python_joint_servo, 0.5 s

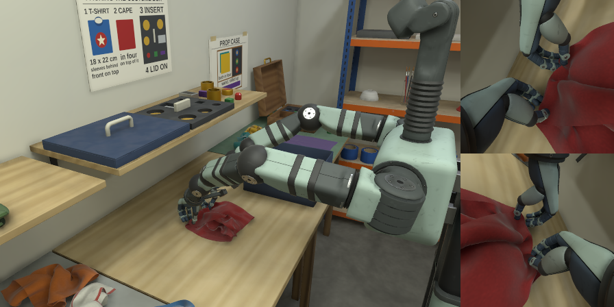R joints 100 -1 35 54 14 -14 -42, 663 -15 18, -2 0 -100, 84 54 -1, 0, tips 14 37 102, 18 48 105, 3 48 104, -11 44 102. L joints 100 6 36 56 17 -11 -44, 675 75 13, -1 1 -100, -90 44 1, 17, tips 13 -25 104, 17 -53 105, 3 -56 105, -10 -53 102. Torso joints 689. Base. Camera 56 915 693, 45 -81 -39, -88 -48 0
right.servo_j([1.753, -0.017, 0.602, 0.950, 0.247, -0.244, -0.730])
right.gripper.move(0.000)
right.move_thumb(0.014, 0.037, 0.102)
right.move_index(0.018, 0.048, 0.105)
right.move_middle(0.003, 0.048, 0.104)
right.move_ring(-0.011, 0.044, 0.102)
left.servo_j([1.744, 0.099, 0.634, 0.979, 0.295, -0.198, -0.766])
left.gripper.move(0.017)
left.move_thumb(0.013, -0.025, 0.104)
left.move_index(0.017, -0.053, 0.105)
left.move_middle(0.003, -0.056, 0.105)
left.move_ring(-0.010, -0.053, 0.102)
torso.move(0.689)
base.move(0.000, 0.000, 0.000)

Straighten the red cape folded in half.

right.servo_j([1.751, -0.018, 0.602, 0.946, 0.247, -0.247, -0.731])
right.move_thumb(0.015, 0.045, 0.099)
right.move_index(0.017, 0.040, 0.101)
right.move_middle(0.003, 0.045, 0.103)
left.servo_j([1.733, 0.098, 0.632, 0.975, 0.289, -0.194, -0.768])
left.gripper.move(0.000)
left.move_thumb(0.014, -0.043, 0.099)
left.move_index(0.018, -0.042, 0.102)
left.move_middle(0.003, -0.048, 0.103)
left.move_ring(-0.010, -0.047, 0.102)
